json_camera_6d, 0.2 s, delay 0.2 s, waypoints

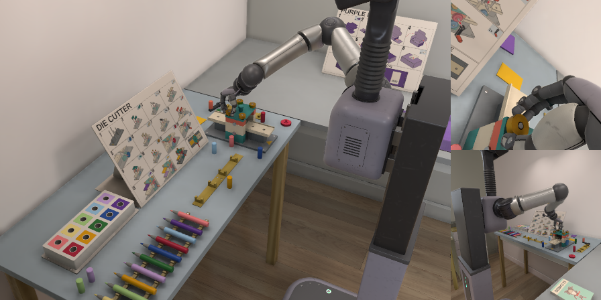R 11 -136 1685, -1 81 59, -66 -45 61, 21, tips 13 21 105, 20 53 105, 6 56 105, -8 34 55. Base. Camera 1007, 0 -81 -59
{"arm": {"position": [0.011, -0.136, 1.685], "rotation": [-0.755, 0.379, -0.535, -0.655, -0.451, 0.606], "gripper": 0.021, "thumb": [0.013, 0.021, 0.105], "index": [0.020, 0.053, 0.105], "middle": [0.006, 0.056, 0.105], "ring": [-0.008, 0.034, 0.055]}, "base": [0.000, 0.000, 0.000]}

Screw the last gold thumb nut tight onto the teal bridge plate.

{"arm": {"position": [0.011, -0.136, 1.684], "rotation": [-0.961, 0.155, -0.230, -0.277, -0.569, 0.775], "gripper": 0.002, "thumb": [0.015, 0.043, 0.098], "index": [0.018, 0.045, 0.102], "middle": [0.005, 0.044, 0.101], "ring": [-0.008, 0.034, 0.053]}, "base": [-0.001, 0.000, 0.000]}
